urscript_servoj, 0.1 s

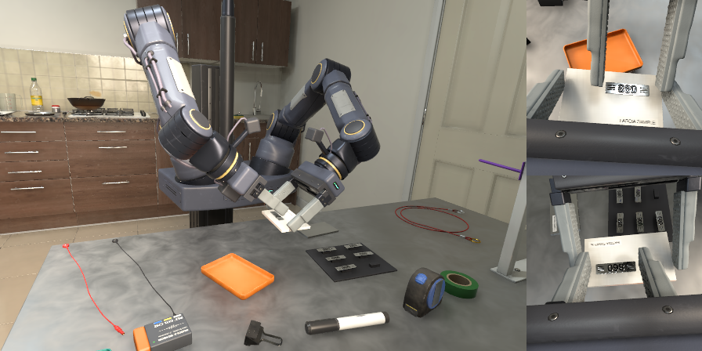R joints 13 36 -4 88 39 62 63, 540 -183 130, 16 76 -63, 98 -21 -1, 48. L joints -23 66 -2 58 39 60 80, 556 -177 113, -16 -75 -64, -98 20 0, 99. Torso joints 472. Camera 1005 -535 342, -80 55 -26, 56 83 4
servoj([0.2224, 0.6345, -0.0742, 1.5286, 0.6864, 1.0763, 1.1032]) # right
rq_move(144) # right
servoj([-0.3973, 1.1558, -0.0425, 1.0119, 0.6758, 1.0435, 1.4042]) # left
rq_move(26) # left
set_torso([0.472])

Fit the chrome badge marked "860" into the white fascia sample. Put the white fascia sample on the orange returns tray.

servoj([0.2370, 0.5964, -0.0877, 1.5019, 0.6665, 1.1429, 1.1253]) # right
servoj([-0.4199, 1.1550, -0.0426, 1.0468, 0.6970, 0.9582, 1.4252]) # left
rq_move(48) # left
